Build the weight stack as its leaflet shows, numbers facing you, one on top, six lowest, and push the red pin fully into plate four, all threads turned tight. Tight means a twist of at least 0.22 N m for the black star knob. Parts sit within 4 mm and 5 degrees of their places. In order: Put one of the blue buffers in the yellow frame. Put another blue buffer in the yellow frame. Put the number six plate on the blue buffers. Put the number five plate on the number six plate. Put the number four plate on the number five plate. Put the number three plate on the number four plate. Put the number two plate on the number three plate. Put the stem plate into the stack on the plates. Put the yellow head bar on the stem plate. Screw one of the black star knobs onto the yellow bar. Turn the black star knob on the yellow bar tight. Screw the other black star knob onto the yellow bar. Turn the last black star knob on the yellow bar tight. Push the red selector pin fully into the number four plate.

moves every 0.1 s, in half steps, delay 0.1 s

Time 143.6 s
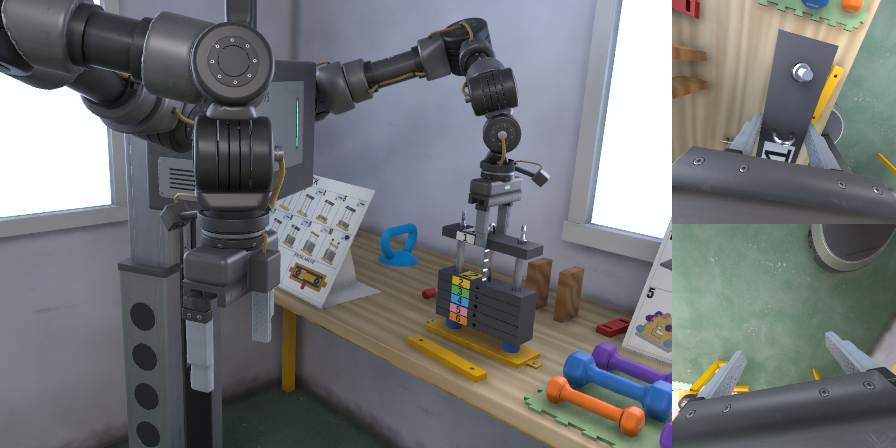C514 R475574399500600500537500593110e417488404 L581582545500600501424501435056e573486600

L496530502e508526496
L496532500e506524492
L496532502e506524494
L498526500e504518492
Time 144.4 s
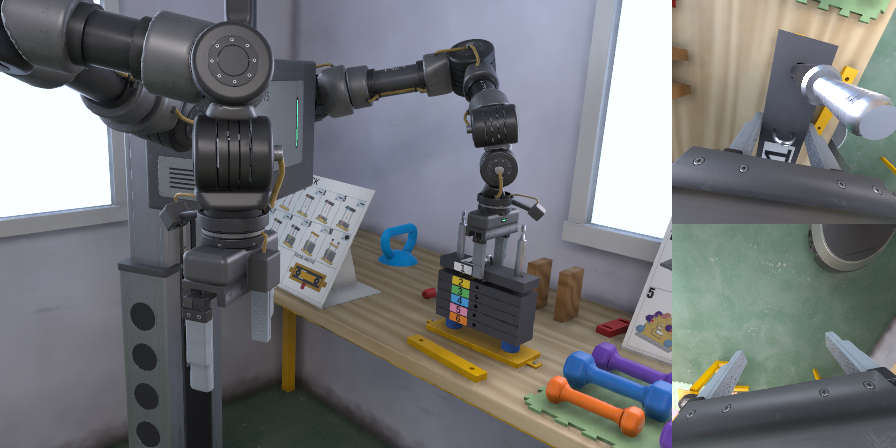C514 R475573399500600500537500593110e417488404 L581597545500600501424501435056e576496597

Le500504500
L498512502
hold
hold
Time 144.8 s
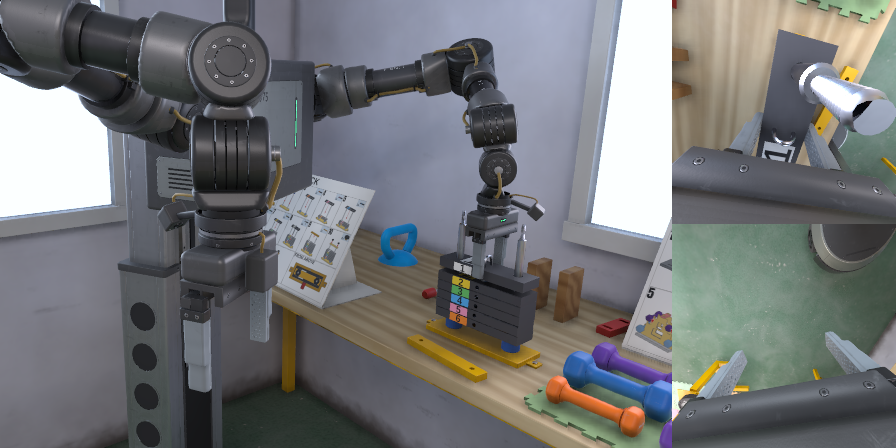C514 R475574399500600500537500593110e417488404 L581597545501600501424501435056e575496597

L498508502
L498504502
L498496502
L498488502
L498484502
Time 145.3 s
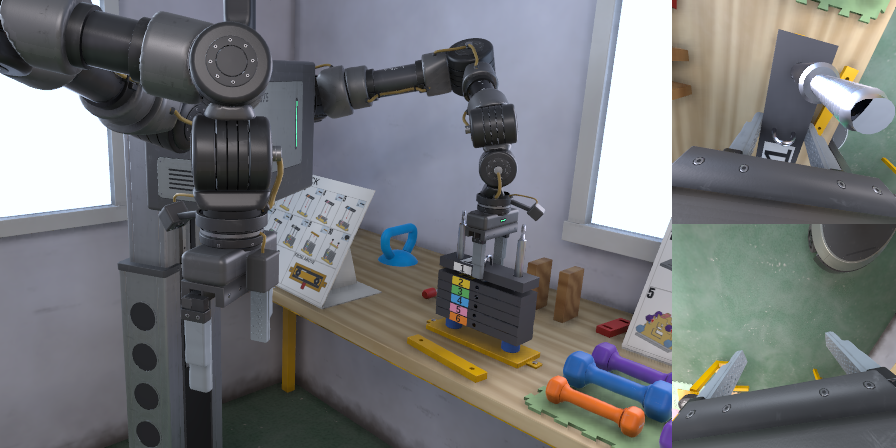C514 R475574399500600500537500593110e417488404 L581597545501600501424501435056e575496597

L498482502
L498480500
hold
hold
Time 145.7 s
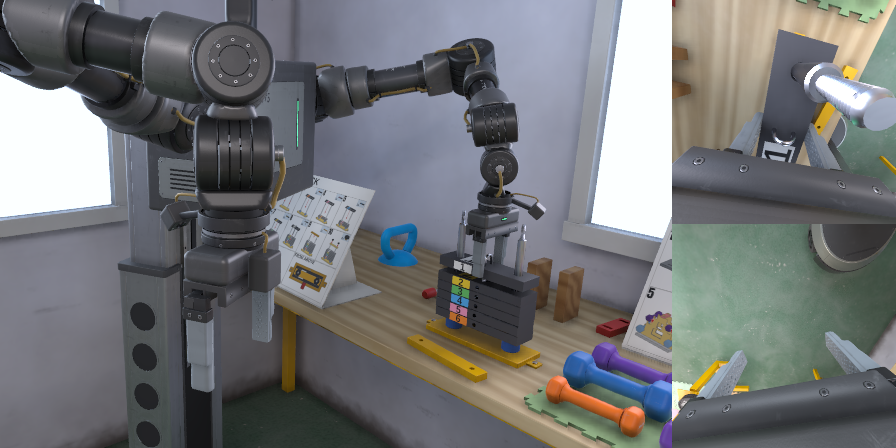C514 R475573399500600500537500593110e417488404 L581596545500600501424500435056e575496598

hold
hold
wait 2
L498488500500500500500
hold
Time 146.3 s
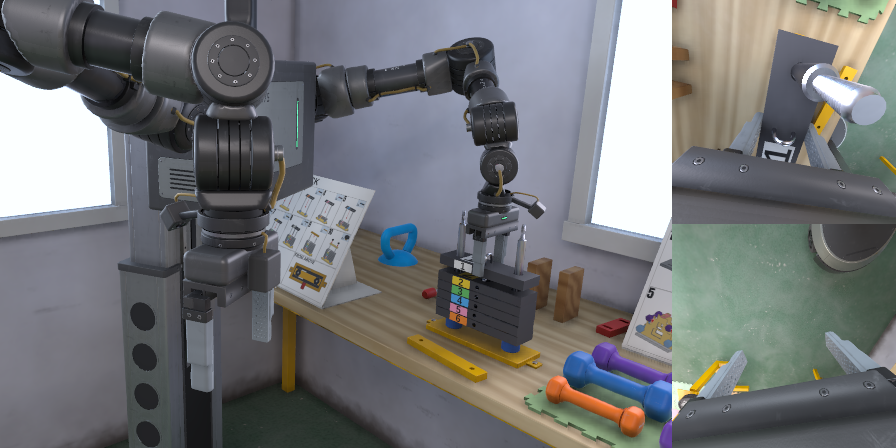C514 R475573399500600500537500593110e417488404 L581596545500600501424501435056e575495598

L498488500498500502500
hold
L498492500
L496496500
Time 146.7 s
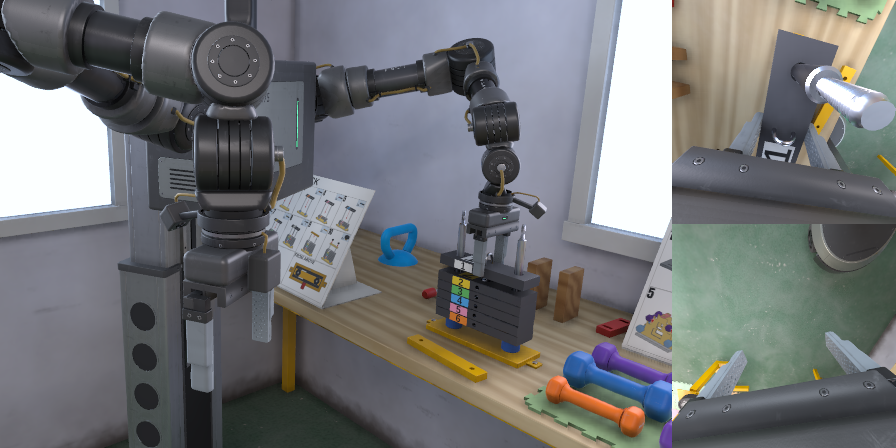C514 R475574399500600500537500593110e417488404 L581596545499600500424499435056e576496599

L496498500
L498498500e500500498
L498498500e500500498
L496498502e500500498
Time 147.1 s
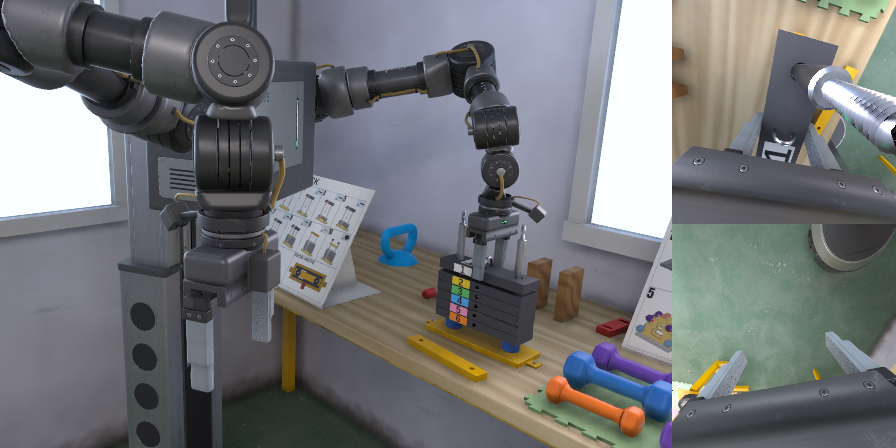C514 R475573399500600500537500593110e417488404 L581598545499600500424499435056e576497598

L496496502
L498494502
hold
L498492500500500502500
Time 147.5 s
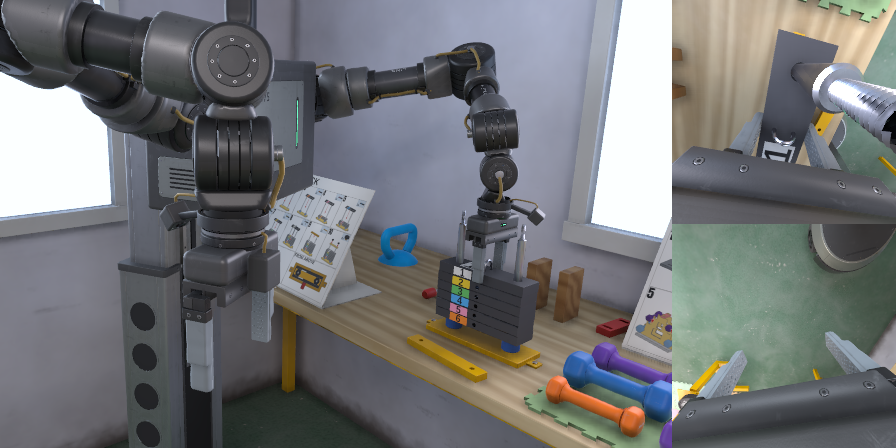C514 R475573399500600500537500593110e417488404 L581599545500600499424499435056e576498598

hold
hold
L498488500500500500500
hold
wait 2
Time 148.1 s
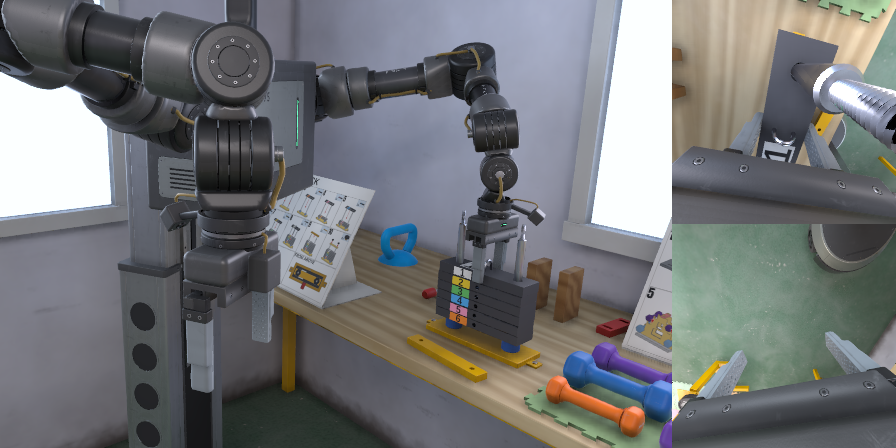C514 R475574399500600500537500593110e417488404 L581599545499600499424499435056e576498598

L498498500500500500516
hold
hold
hold
L500500502
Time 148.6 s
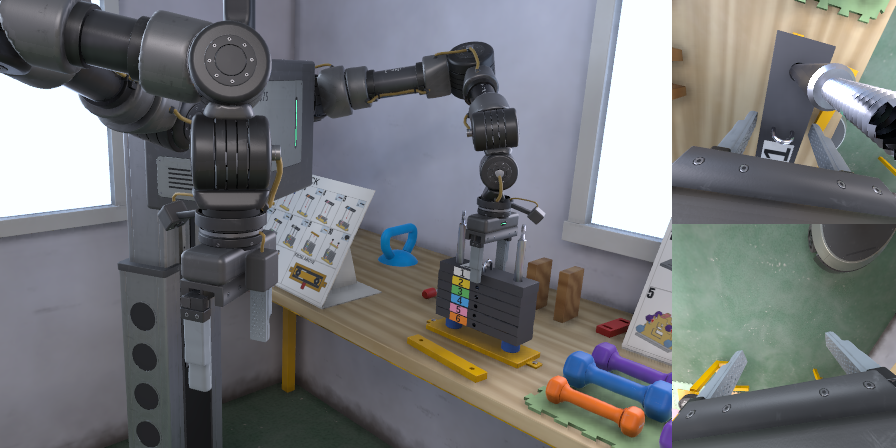C514 R475573399500600500537500593110e417488404 L581599545500600499424499435072e576498598

L498492502
L496474502
L496450500
L492434493500500502497
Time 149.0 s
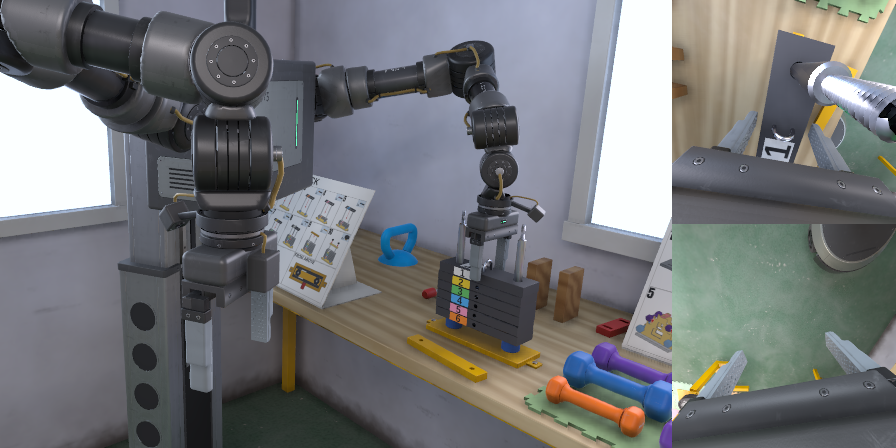C514 R475574399500600500537500593110e417488404 L581597545499600499424499435072e576496599

L481434481
L468450468500502500500
L455474457502504500494
L449498451502506500492
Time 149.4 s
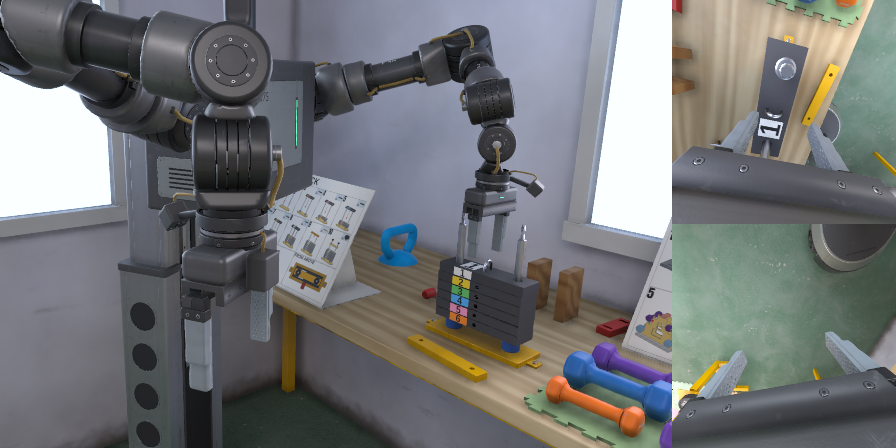C514 R475573399500600500537500593110e417488404 L577584541499600499424499436069e573488598

L449520451500506500500
L455534455500506500497e493518446
L464546462500506500500
L470556470500506498500
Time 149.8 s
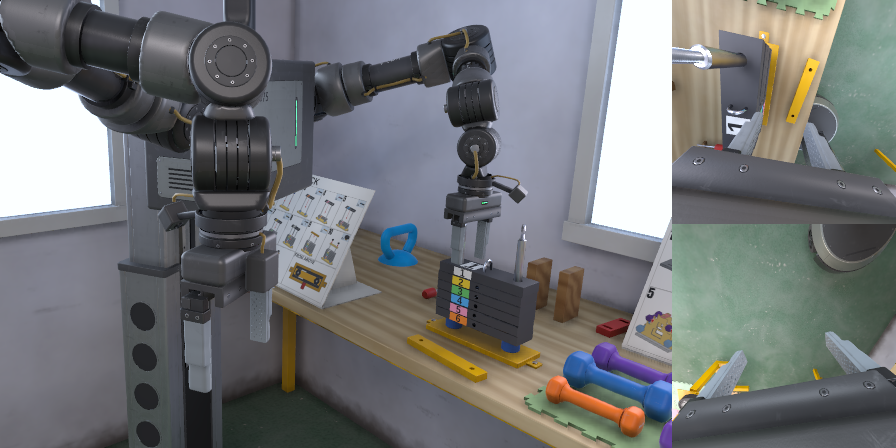C514 R475574399500600500537500593110e417488404 L566587532499600500421499439058e571490587

L474568476
L481574483500504500497
L487580489500504500500
L489578491500504500500
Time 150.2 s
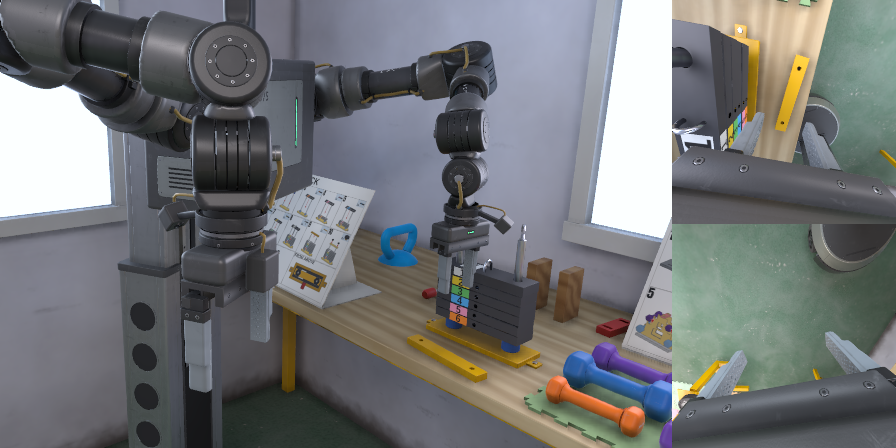C514 R475574399500600500537500593110e417488404 L561600526500600500419500442055e571500578

L492570493500504498500
L494558494
L496544496498502500500
L498530498498502500500
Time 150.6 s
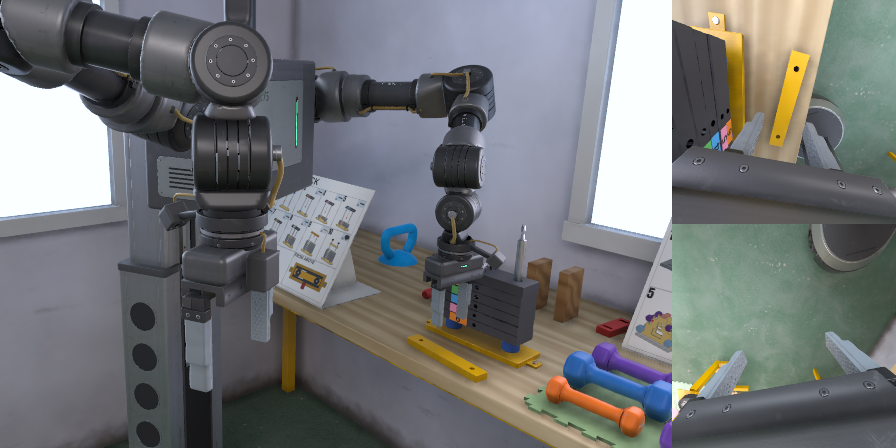C514 R475573399500600500537500593110e417488404 L559615525500600501417501444055e570511573

L500518500
L498510500
hold
hold
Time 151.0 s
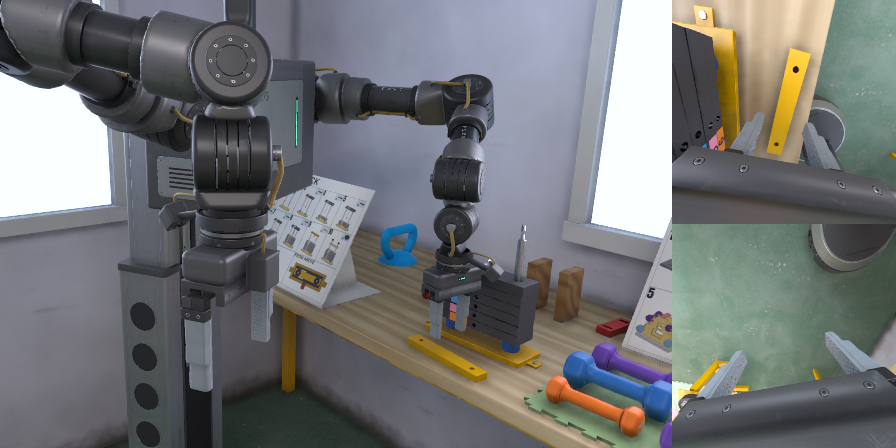C514 R475573399500600500537500593110e417488404 L559620524500600500417500444055e570515573

hold
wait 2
L502500502
L504500500
hold
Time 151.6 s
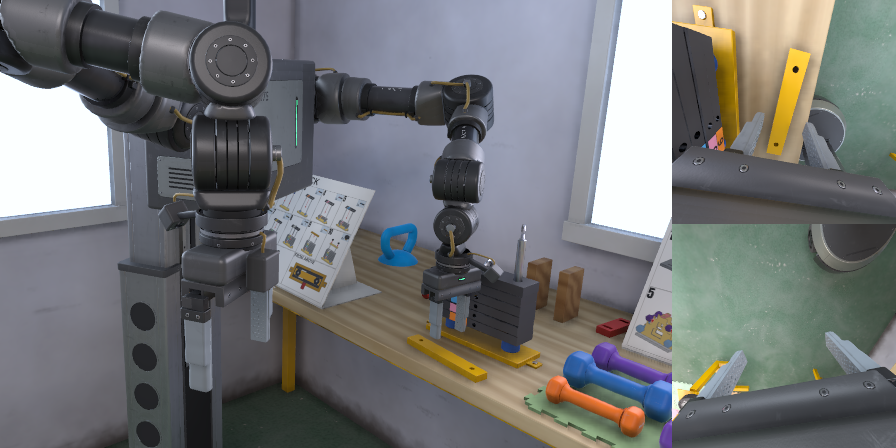C514 R475573399500600500537500593110e417488404 L559620524500600500417500444055e570515573

hold
hold
L500508500
L498516500
L498530500500502500500e497518490
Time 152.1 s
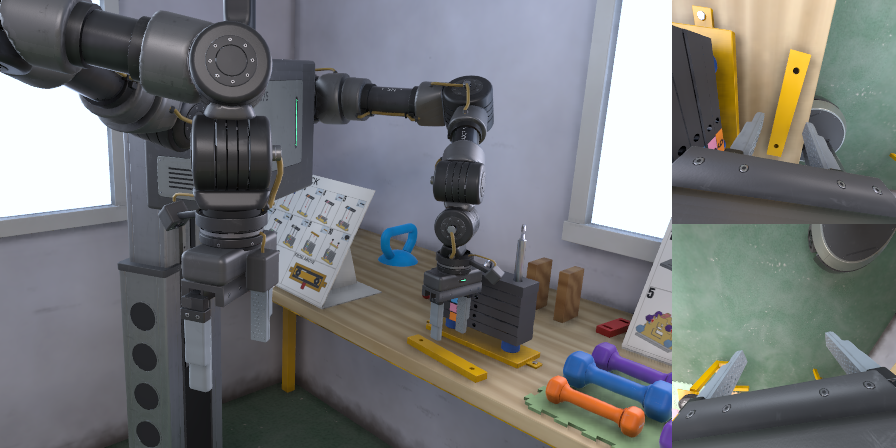C514 R475573399500600500537500593110e417488404 L559621524500600500417500444055e570516573

L498540500e495526490
L498546500e495534490
L500542500e496532494
L500530502e496520492
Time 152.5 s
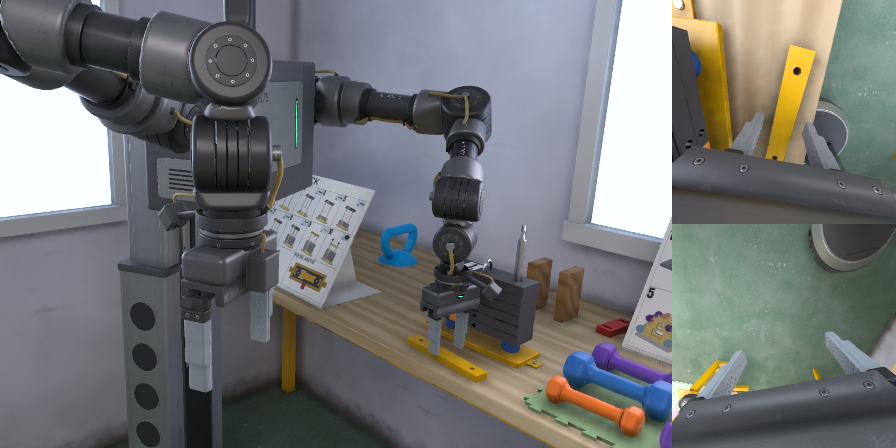C514 R475574399500600500537500593110e417488404 L559630524500600500416500445055e569521571

L500518502500500500460e498514498
L500510500500500500460e500512502
L500506500500500500460e500506502
L502500500500500500460
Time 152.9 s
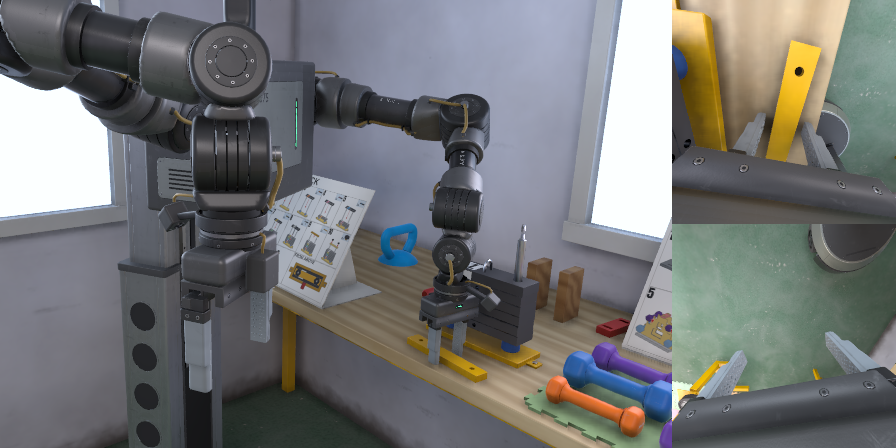C514 R475574399500600500537500593110e417488404 L559634524500600500416500445044e569525570

L500500500500500500464
hold
hold
L498490500
L500478500
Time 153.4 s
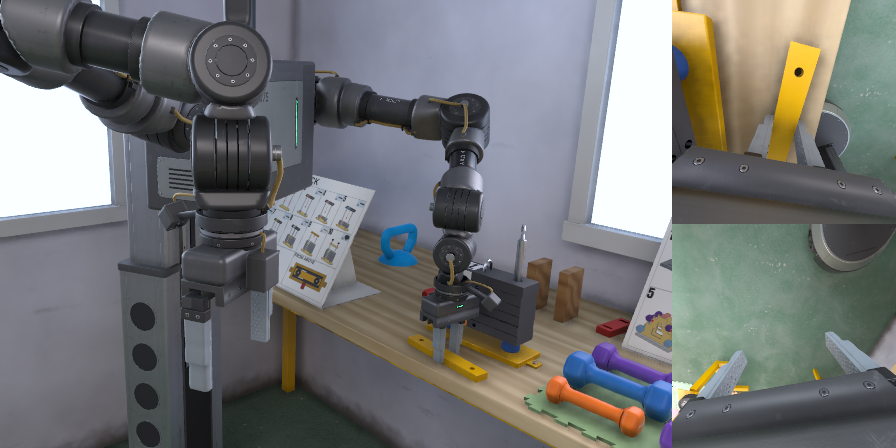C514 R475573399500600500537500593110e417488404 L559633524500600500416500445030e569525570

L500456500
L500436502
L500424500
L500426500
